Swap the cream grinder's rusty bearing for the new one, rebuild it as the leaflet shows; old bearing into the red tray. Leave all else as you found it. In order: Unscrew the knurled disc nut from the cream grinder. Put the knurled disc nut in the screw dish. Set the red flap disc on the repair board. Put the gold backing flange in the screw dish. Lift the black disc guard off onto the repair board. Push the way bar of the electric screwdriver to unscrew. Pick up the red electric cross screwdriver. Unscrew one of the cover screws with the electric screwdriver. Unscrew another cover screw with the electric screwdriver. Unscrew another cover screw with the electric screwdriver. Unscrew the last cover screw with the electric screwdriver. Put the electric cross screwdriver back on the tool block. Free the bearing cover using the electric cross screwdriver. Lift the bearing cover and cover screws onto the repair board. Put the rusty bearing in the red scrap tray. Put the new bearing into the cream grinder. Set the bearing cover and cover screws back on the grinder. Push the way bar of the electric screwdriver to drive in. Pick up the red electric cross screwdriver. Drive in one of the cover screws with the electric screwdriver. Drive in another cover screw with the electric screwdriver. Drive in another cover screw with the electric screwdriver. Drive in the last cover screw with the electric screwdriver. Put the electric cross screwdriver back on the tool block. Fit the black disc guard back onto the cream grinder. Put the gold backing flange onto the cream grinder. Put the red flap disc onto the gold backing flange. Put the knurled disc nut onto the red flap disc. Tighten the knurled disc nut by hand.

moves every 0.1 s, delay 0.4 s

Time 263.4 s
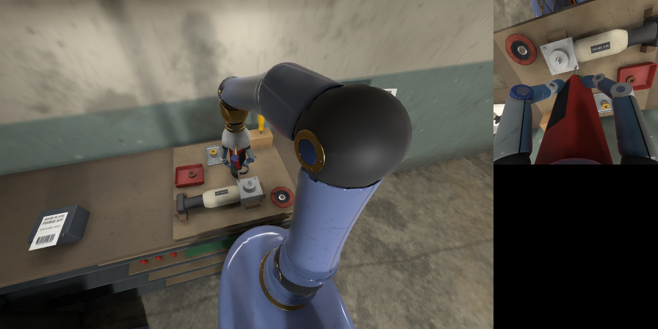C552 R493623352501600499413501550037t500472645i525505645m482520645e523532283 E486552

Ri462486474m532474474
hold
hold
R500495506
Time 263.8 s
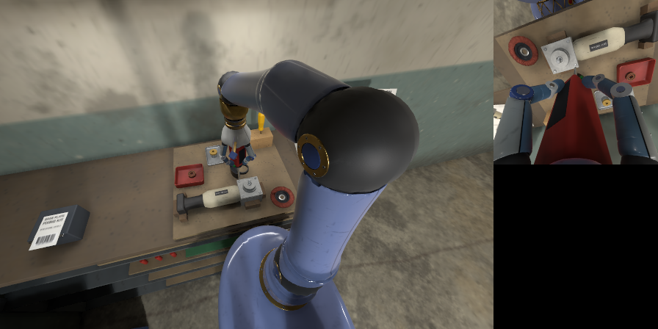C552 R493619352500600500418500557037t500472645i525505645m482520645e524532281 E486552

R501491515500501500500
R502489524500508500500
R503489529500517500500i462485474
R505492531500527500500
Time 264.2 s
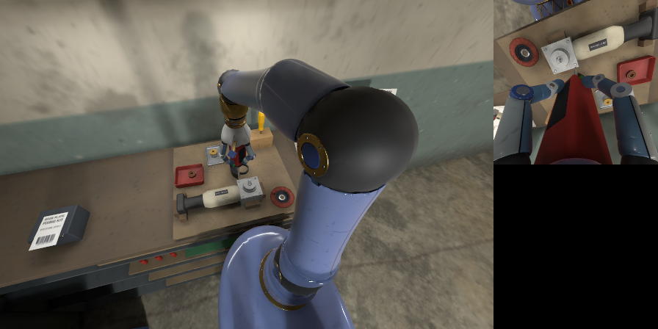C552 R493618354500600500418500558037t500472645i525505645m483521645e523532282 E486552

R506496531500534500500
R506498530501538500500
R505499530501539499500
R505498530501539500500
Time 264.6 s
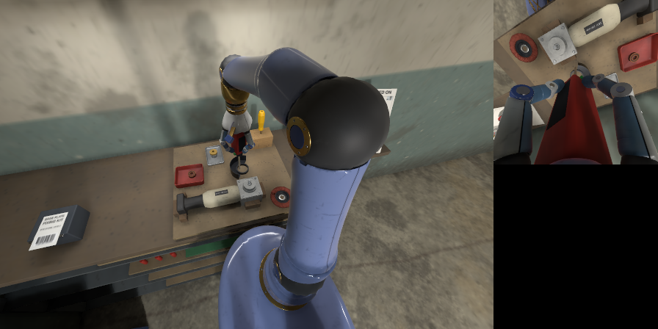C552 R494614366500600499440501580038t500472645i525504645m483521645e522534291 E486552

R506498530500538500500
R507499530500539500500i463484474m532475474
R506499530501539500500
R505499530501538500500
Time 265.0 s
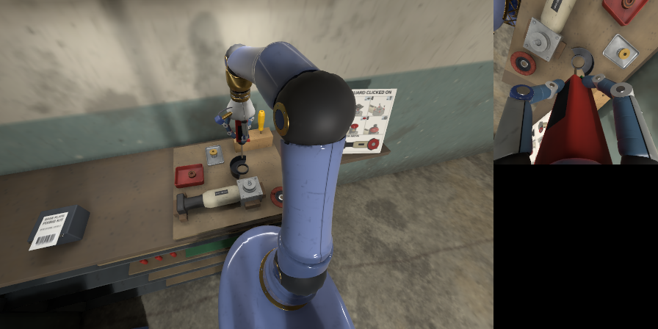C552 R497614380501600499494501600038t500472645i525504645m483521645e520538302 E486552

R505499530500538500500
R503500531500538500500
R502501531501535500500
R500502534501526500500
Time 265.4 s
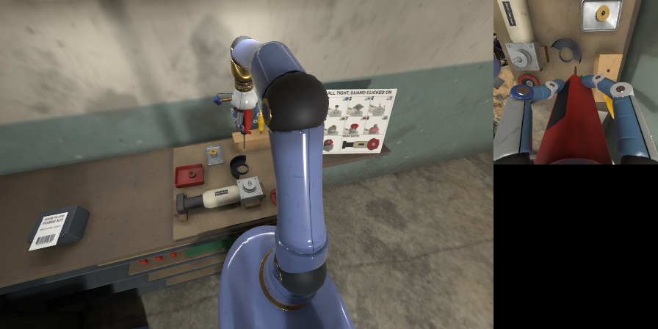C552 R500613393500600499550501587038t500472645i525504645m483521645e517544313 E486552

R498503537501517500500
R497505532501510500500
R497504522502506500500
R498501511502503500500
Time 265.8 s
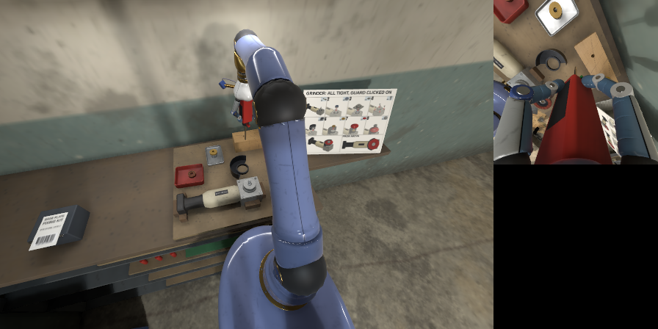C552 R500614405500600499581501558038t500472645i525504645m483521645e513554326 E486552

R499499504501501500500
hold
hold
hold
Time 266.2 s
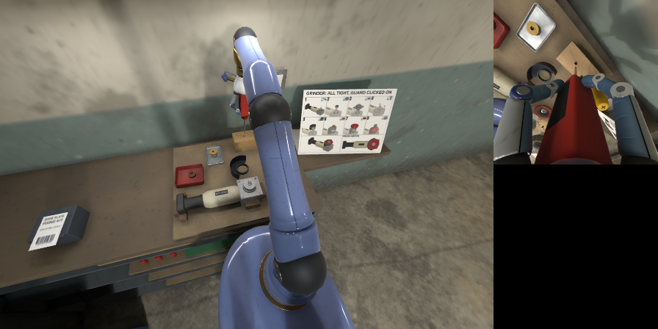C552 R499616415500600500587500549038t500472645i525504645m483521645e512566336 E486552

hold
hold
R500500499i463484474m532476474
R500502499
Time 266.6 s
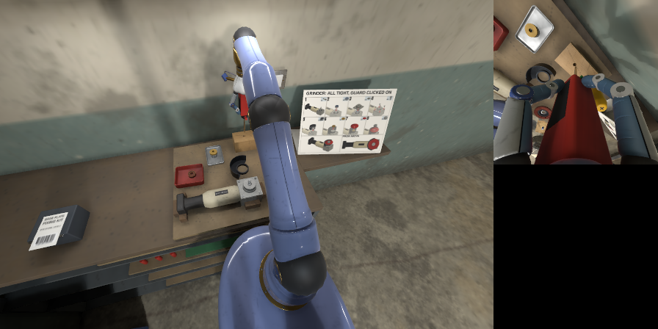C552 R499616415500600500587500549038t500472645i525504645m483521645e512566336 E486552

R500504499499501501500
R499504499
R500505499499500500500
R500504499
R500505500
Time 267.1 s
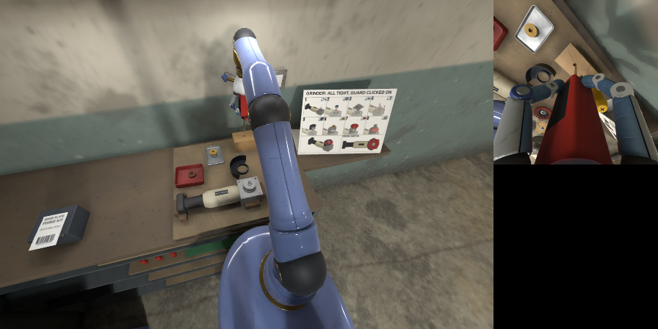C552 R499617415499600500588501548038t500472645i525504645m484521644e512566336 E486552

R500504500
R500504499
R500504499
R500504499
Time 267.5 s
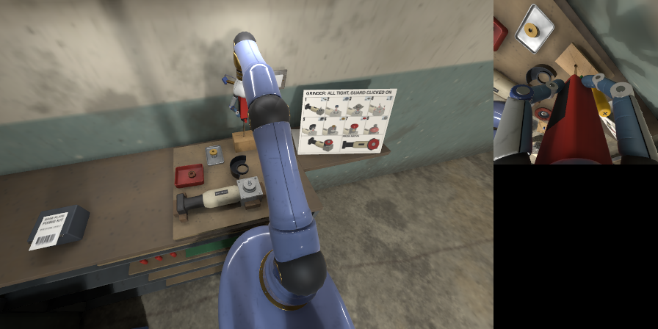C552 R498620415500600499588501548038t500472645i525504645m484521644e512566336 E486552

R500504500
R500504500
R501505499
R500505499
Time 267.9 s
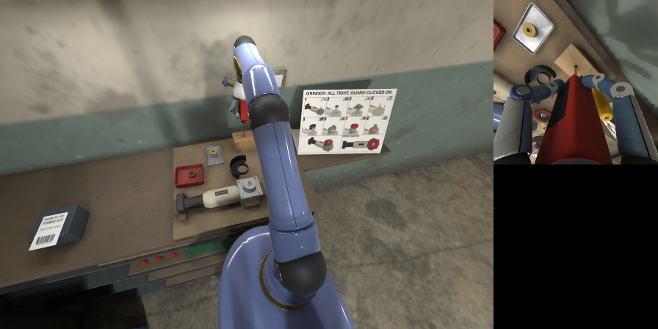C552 R498622415500600499588501548038t500472645i525504645m484521644e512566336 E486552

R500504500
R500504500i463483474
R500505500
R500504499
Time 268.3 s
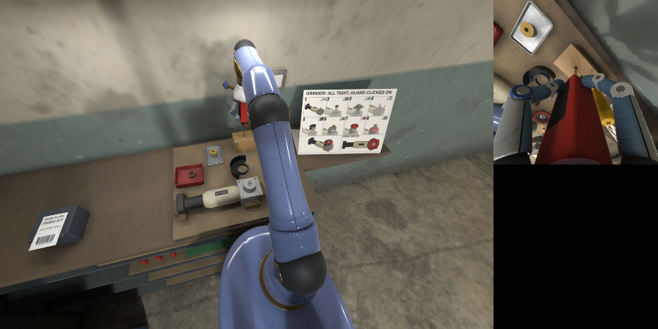C552 R499625415500600499588501548038t500472645i525504645m484521644e512565335 E486552

R500504499
R500504499
R500504500
R500504500
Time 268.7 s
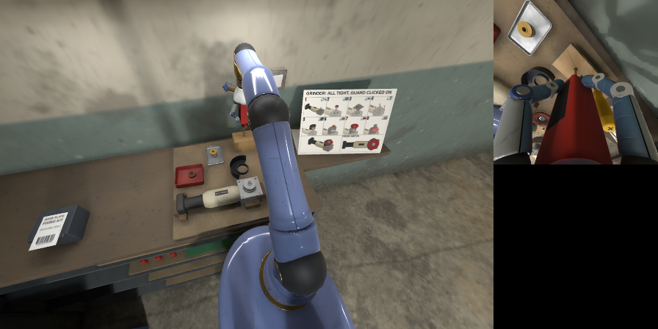C552 R498627415500600499588501548038t500472645i526504645m484521644e512565335 E486552

R501505499
R501505499
R500504500
R500504500
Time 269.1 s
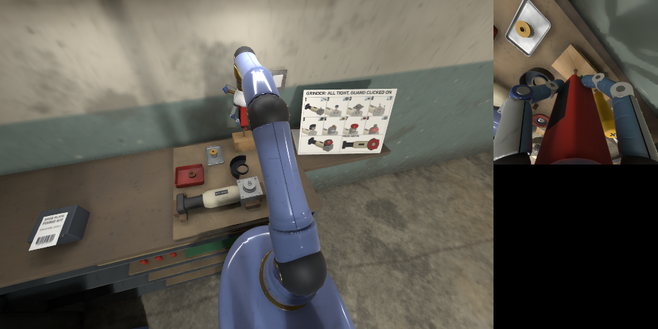C552 R498630415500600499588501548038t500472645i526504645m484521644e511565335 E486552

R500504499
R500504499
R500504499
R500505500
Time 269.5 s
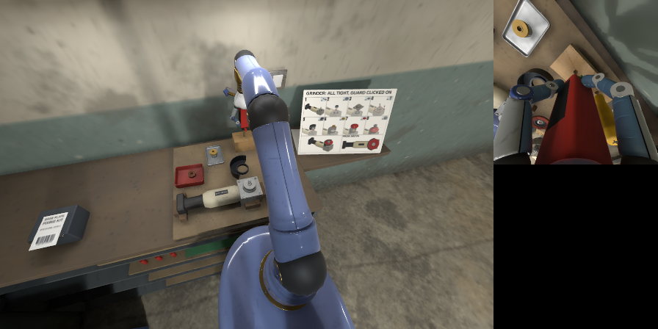C552 R499632415500600499588501548038t500472645i526503645m484521644e511566335 E486552

R500504500
R500504499
hold
hold
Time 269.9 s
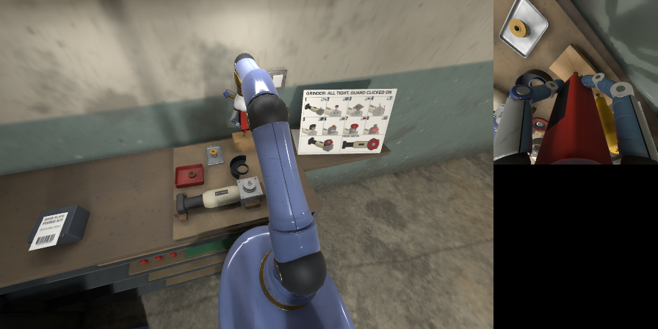C552 R498635415500600499588501548038t500472645i526503645m484521644e511566336 E486552

hold
hold
hold
hold
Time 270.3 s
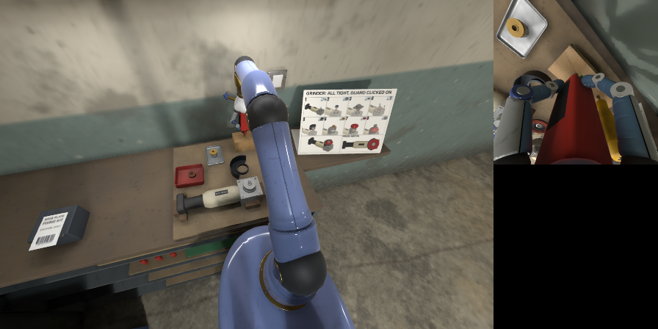C552 R499636415500600499588501548038t500472645i526503645m485521644e511566335 E486552

R501498499
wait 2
Rt500526487i464484475m530477477
Rt500513495i481491491m516487492
Rt500499500i500500501m500500501
Ri501500500m499500500
Rt500499499i501501499m499500499
Rt500499500i501501499m499500499
Rt500498500i502502500m498501500
Rt500489501i508510501m487503501
R500500500t500485501i511514501m480502501
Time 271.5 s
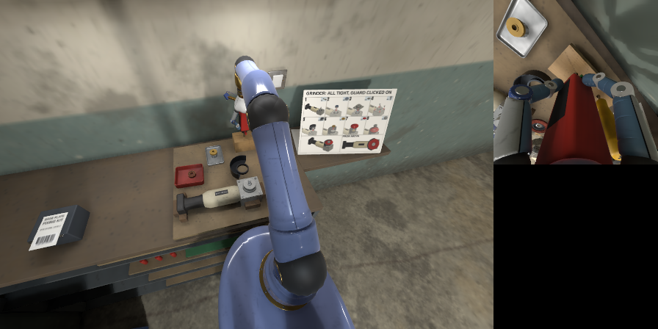C552 R499636415500600499588501548042t500470645i528504646m483523645e511565335 E486552

Rt500488501i509514501m483500501
Rt500496501m490499501
Ri502505500m496498500
Rm498499500
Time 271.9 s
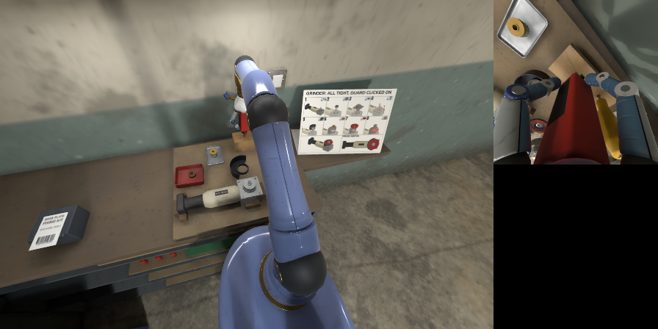C552 R499636415500600499588501548065t500457646i536515646m468525646e511566336 E486552

hold
Rt500499500
R500499500
hold
hold
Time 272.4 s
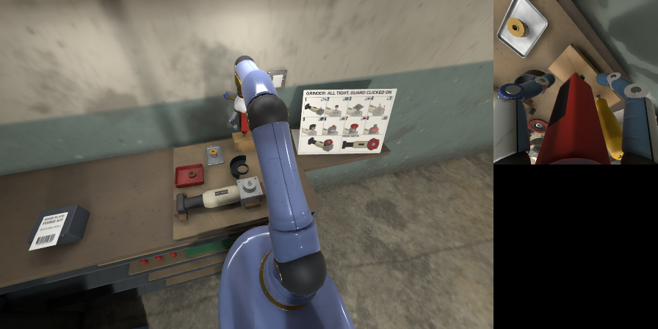C552 R499636415500600499588501548074t500455647i539522646m462523646e511566336 E486552

hold
R500499500
hold
R498494498501500500500
R495486496502500500500
R484484490503500500500
R471489483i500501500m499500500
R468489482501499500500t500499500i501501500m498500500
R476483487501498500500i500501500m499500500
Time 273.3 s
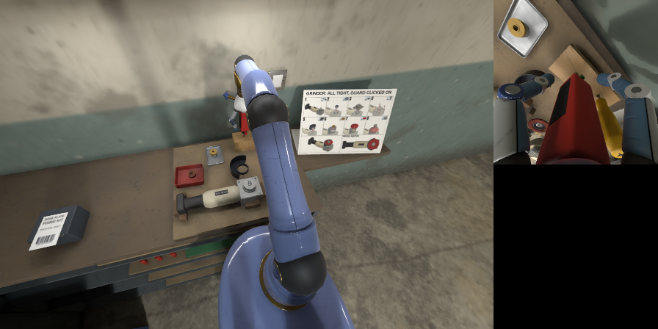C552 R497633414500600500588500548074t500455647i539522646m462523646e511564334 E486552

R488484489500497501500t500496500i503502500m496502500
R498492488499496500500t500499500i501500500m499500500
R503506484499495500500t500495500i505503500m495503500
R505519480499495500500t500500499i501500500m499500500
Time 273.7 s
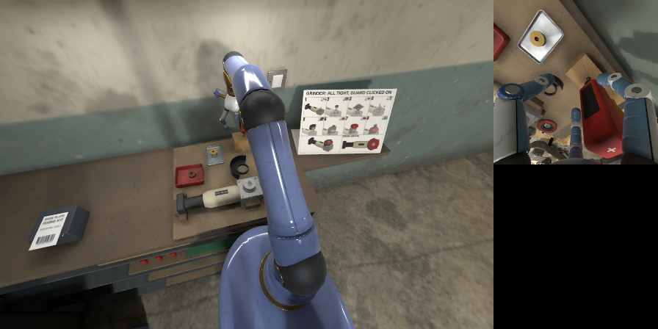C552 R487628409500600503587499549075t500454647i539523646m461523646e506558328 E486552

R506527476499495500500t500495500i505503500m495503500
R506529475499495500500t500499500i501500500m499500500
R506529474499495499500t500494500i505503500m495503500
R506529474499495499500t500498500i501500500m500501500
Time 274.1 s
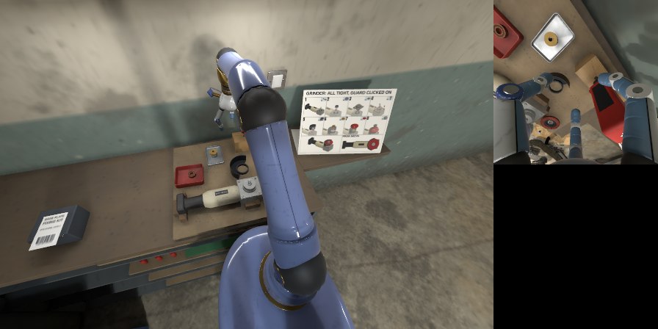C552 R486628403499600503584499554082t500451647i542524647m458524646e507553322 E486552

R506529475499495500500t500495500i505503500m495503500
R507529475499495500500i501501500m499500500
R507527477499495500500t500495500i505503500m495503500
R505523480499496500500t500494500i506504500m494504500
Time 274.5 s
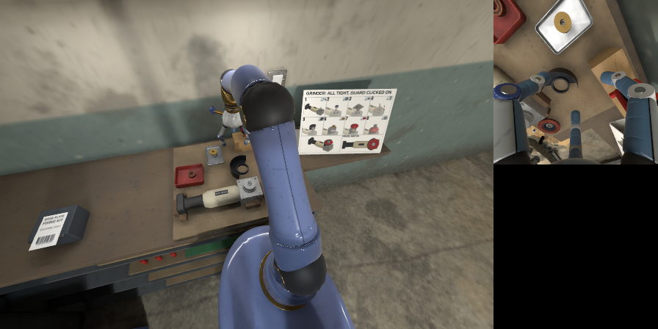C552 R489642390500600501579499561090t500446647i546526647m454526646e508548317 E486552

R503515487500497500500
R501506494
hold
hold
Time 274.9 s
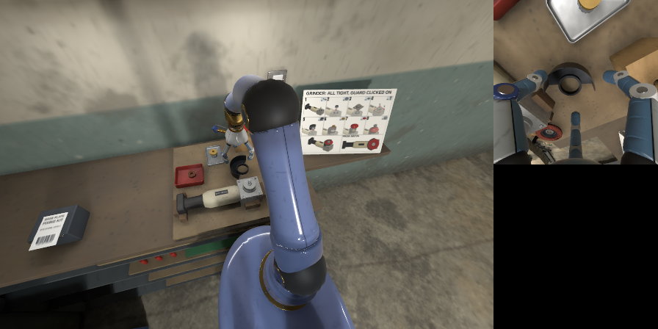C552 R491654380500600500574500567101t500441647i550529647m450529647e509547315 E486552

hold
hold
R501501500
R502507501500501500500
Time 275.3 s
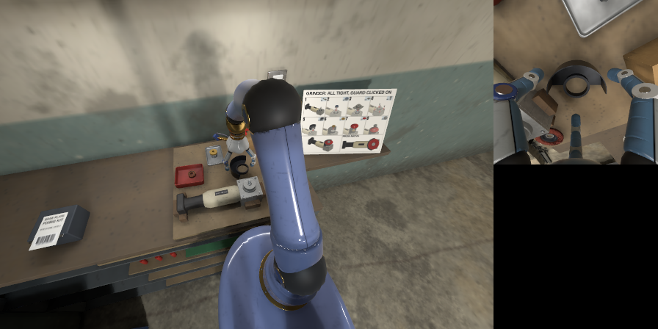C552 R491656379500600500573500568107t500438647i553531647m447531646e509546315 E486552

R502514501
R501520501
R501522500
R500519500
R500514500500500500500
R500507499
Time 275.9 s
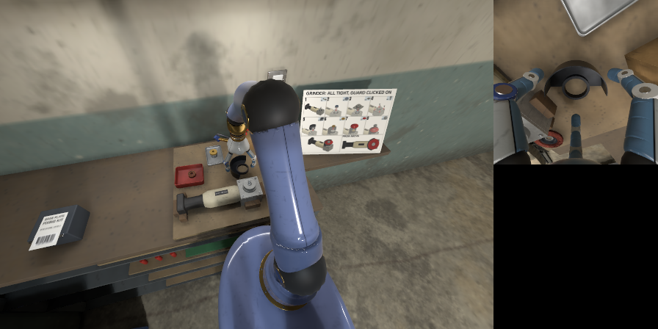C552 R492660379500600500574500567107t500438647i553531647m447531646e509548317 E486552

hold
hold
Rt500505500i498498500m503498500
Rt500508500i496497500m505497500
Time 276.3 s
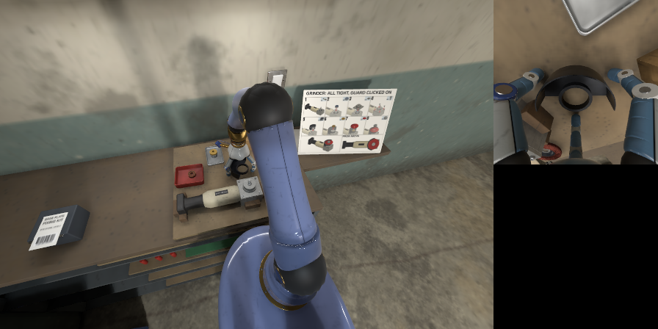C552 R492667379500600500574500567107t500438647i553531647m447531646e508551320 E486552

Rt500506500
Rt500502500i495498500m505497500
Ri495498500m505497500
Ri495497500m505497500
Rt500502500i496497500m505497501
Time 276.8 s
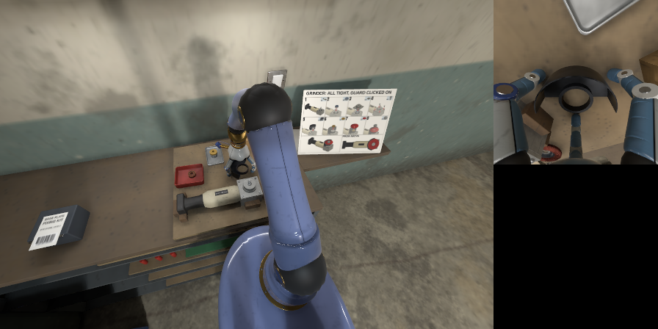C552 R492667379500600500574500567100t500444647i551529647m449530646e507551320 E486552

Rt500503500i500499500m505497501
R500501500t500499500
Rm504497500
hold
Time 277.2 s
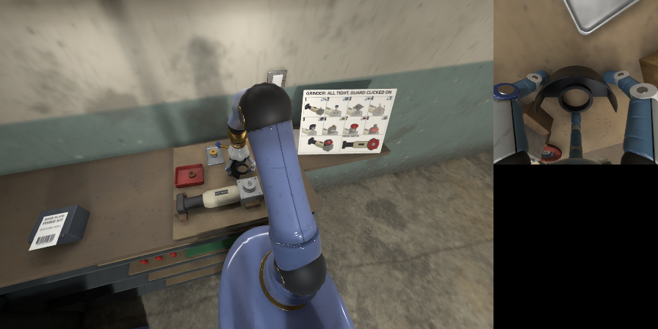C552 R492667379500600500574500567093t500445647i547527646m454527647e507551320 E486552

hold
Rm504497500
hold
Rt500507500i492496500m508495500
Rt500514499i483490498m516490498
Rt500519498i476486496m524486496
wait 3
R499491500
R499480500500498501500
R500464499500494500500
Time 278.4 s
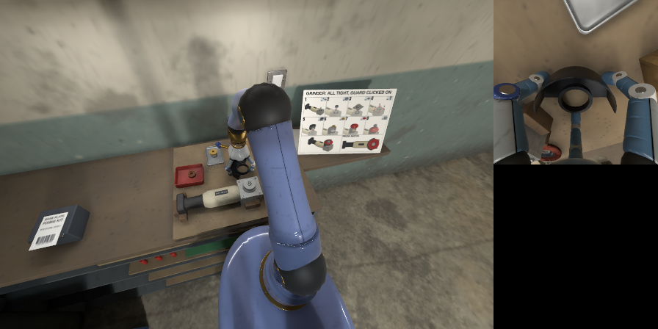C552 R492667379500600500574500567088t500447647i545526646m456525646e507551320 E486552

R501452497500489500500
R503447488500485500500
R506449477500483500500
R508461462499482500500
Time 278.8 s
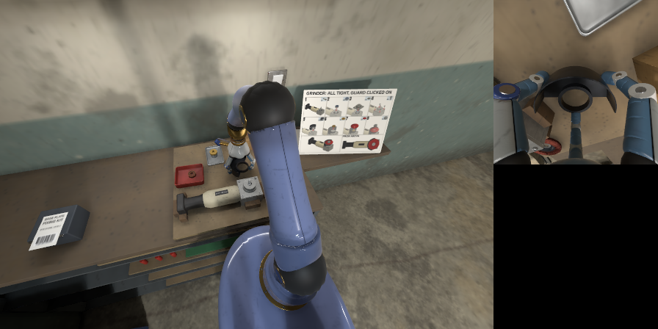C552 R492656379500600500570500572088t500447647i545526646m457525647e509548316 E486552

R510476451499481500500
R511489447499483500500
R511498448499486500500
R509502457499490499500
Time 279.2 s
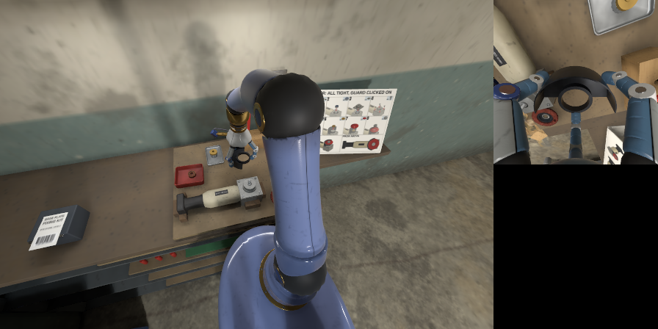C552 R495638367500600501549500587088t500447647i545526646m457525647e516538301 E486552

R506502469499493499500
R503501484
R501500495499499500500
hold
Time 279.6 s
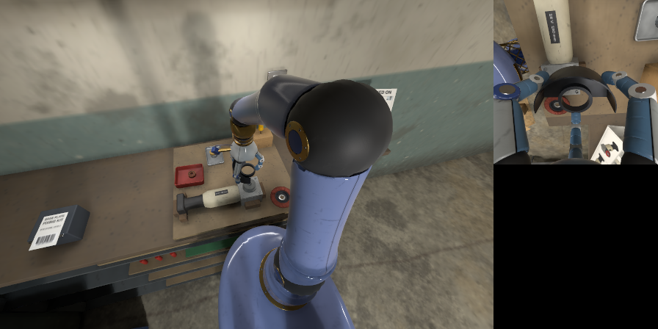C552 R498637347500600501532499595088t500447647i545526646m457525647e523532283 E486552

hold
hold
hold
hold
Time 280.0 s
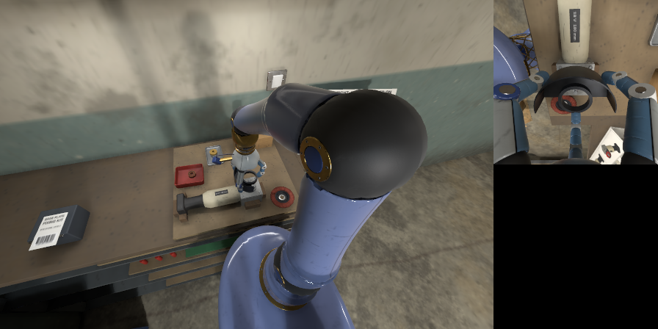C552 R499637344500600500530500595088t500447647i545526646m457525647e524531280 E486552

R501507500
R502516500
R501519500
R501518500
R500514500
R500511500
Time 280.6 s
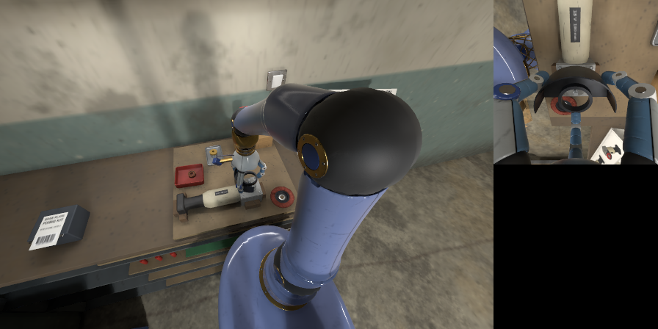C552 R499642344500600500530500595088t500447647i545526646m457525647e523532282 E486552

R500509499
R501511499
R501513499
R500514500
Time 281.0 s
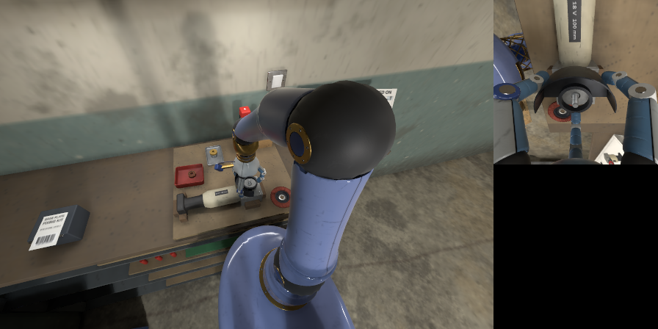C552 R499647344500600500530500595088t500447647i545526646m457525646e522533286 E486552

hold
Rt500518498i496499500m521485495
Ri500501501
hold
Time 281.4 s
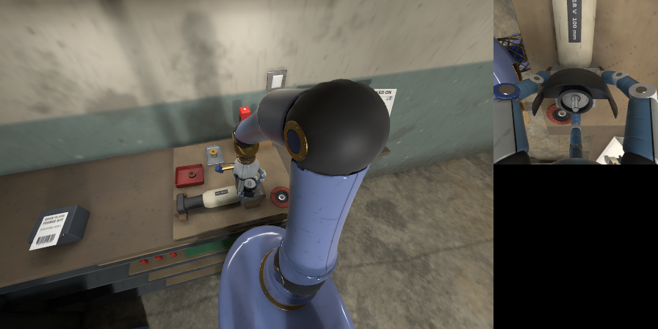C552 R499651344500600500530501595075t500448646i532517644m458525646e521533288 E486552

Ri497498500m520484495
R499502502
hold
Rt499516498m519483495
R499502502
Rt499516498m518482495
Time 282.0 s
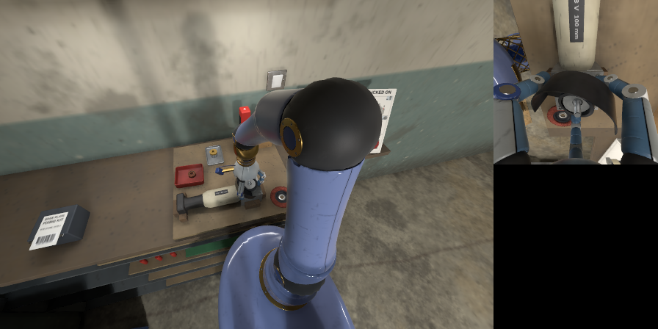C552 R499651344500600500530500595076t500448646i533519645m458524646e520533289 E486552

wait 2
R499503501
Rt499516499i499499500m519482495
Rt499517498i500499500
hold
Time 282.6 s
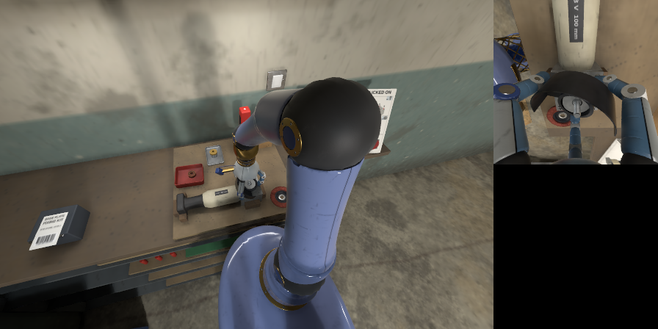C552 R499651344500600500530500595076t500448646i532518645m458523646e520533289 E486552

Rt499516498
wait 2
R500499502t499516499i501500501m520483495
R500497502
R499497502t499515499m520482494
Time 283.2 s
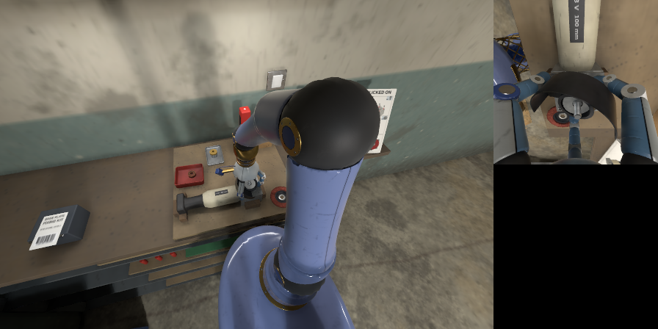C552 R499651344500600500530500595075t500449646i533518645m457521646e520533289 E486552

Rt499516498i499499499
Rt499516498m519483494
hold
R500499500500500500500
hold
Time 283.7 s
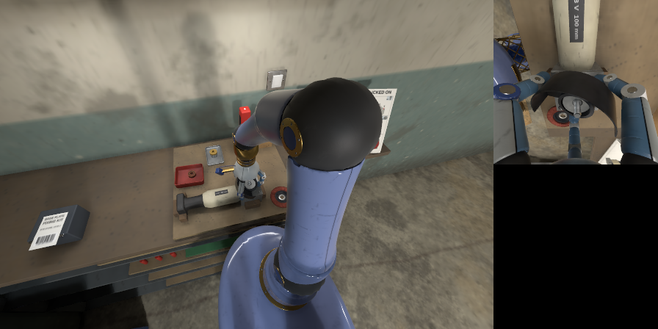C552 R499651344500600500530500595076t500448646i534518646m457521646e521533288 E486552

Rt499517498m520482494
hold
R500499500
Rt499516498m519482494
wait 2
Rt499516499m520484495
R500499501t499507499i500499500m509491498
R499499502t500499500i501500500m500499500
R499499502500499500500i501501500m499500500
Rt500499500i502501500m499501500
Rt500499500i502502500m499501500
Rt500498500i503502500m498501500
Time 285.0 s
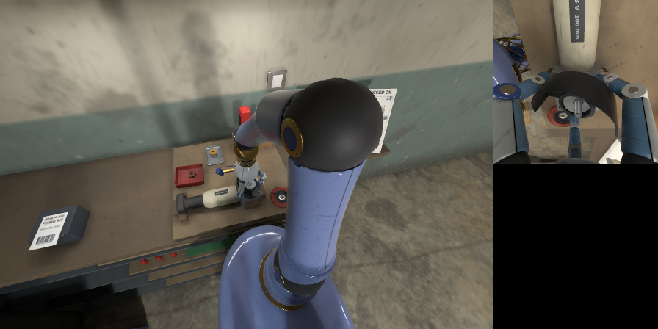C552 R500651344500600500530500595077t500447646i535517645m457522646e521533288 E486552

Rt500492500i512508501m493506500
Rt500486500i518512501m490508500
Rt500491500m493507500
Rt500495500
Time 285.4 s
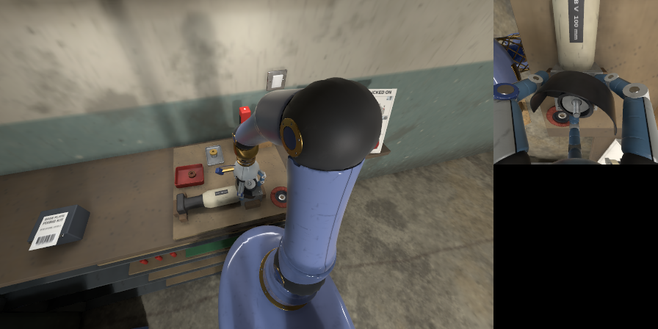C552 R499651344500600500529500596082t500445646i536519645m454523646e521533288 E486552

Rt500501500
Rt500503500
Rt500504500
hold
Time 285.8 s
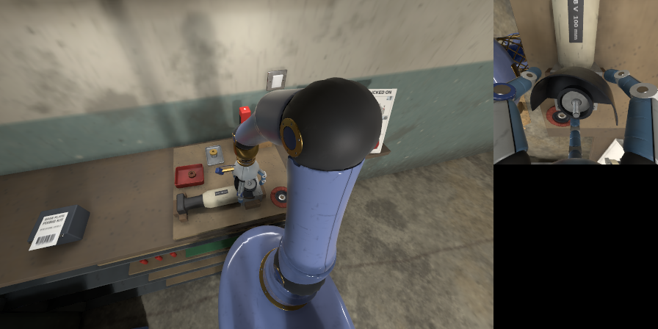C552 R499651344500600500529500596111t500433646i554530647m446531647e521533288 E486552

R500499500
hold
hold
R500499500
hold
R500498499
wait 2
R500499500
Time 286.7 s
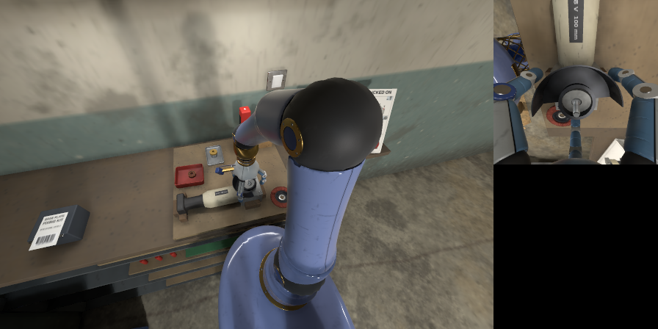C552 R499650344500600500529500596109t500437646i554531646m446531647e521533288 E486552

hold
hold
hold
hold
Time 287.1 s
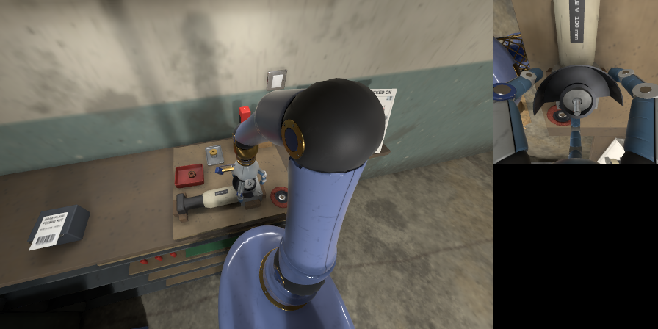C552 R499650344500600500529500596109t500437646i554531646m446531647e521533287 E486552

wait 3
R499500500501499496500
R498500500501497491500t500501500i499500500m501500500
R496500500501496486500t500503501i494497501m505497501
R495500499501495483500t500502500i498499500m501500500
R496500499501495484500t500503500i495497500m504498500
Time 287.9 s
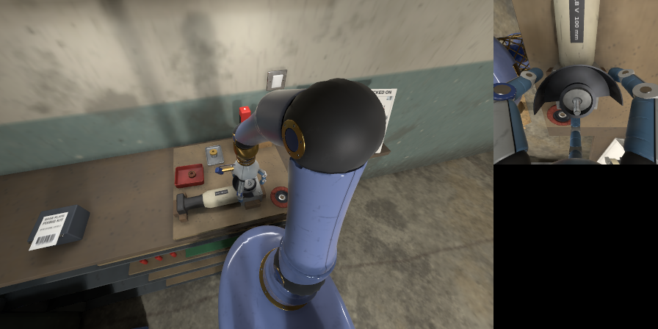C552 R499650344502600500529499596109t500437646i554531646m446531647e520533287 E486552

R497499500501497488500t500501500i498499500m501499500
R499499500501499493500t500503500i496498500m504498500
Rt500504500i496498500m504498500
R500500500t500504500i496498500
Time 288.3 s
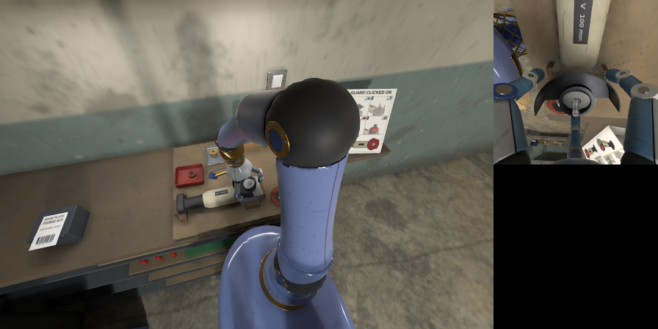C552 R498649344524597502521492597103t500440646i551529647m448530647e515535291 E486552

Rt500503500i500500499m504498500
Rt500503500i501500500m504498500
Rt500503500i501500500m504498500
Rt500503500m499500500
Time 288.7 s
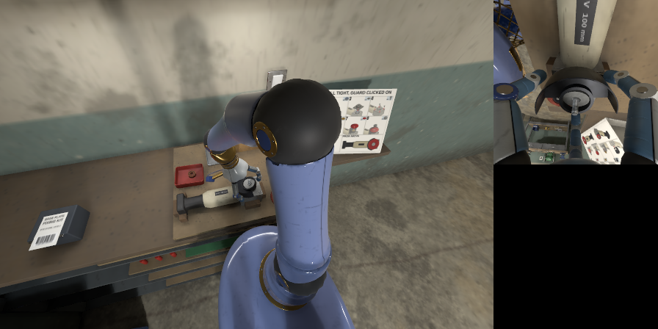C552 R498649344530595503520490598095t500444647i548527647m453527647e513535292 E486552

Rt500499500i499500500m500499500
Rt500505500i490495500m509495499
Rt500513499i482490498m518490497
Rt500518498i477487496m523486495
hold
Rm522488496
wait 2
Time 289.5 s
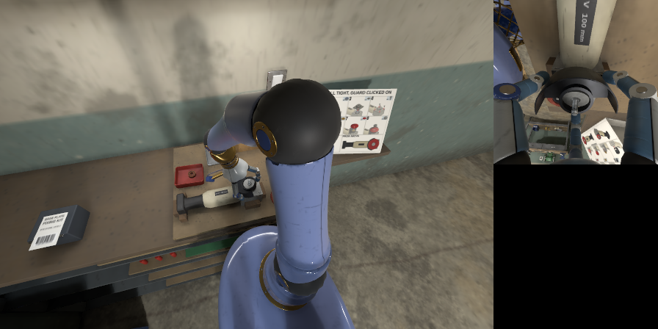C552 R498649344530595503520490598088t500448647i546526646m456525646e513535292 E486552

R501497500499501505500
R502494500499502511500
R503493500499503514500
R503493501499504515500
R503493501498504514500
R503493501498504512500
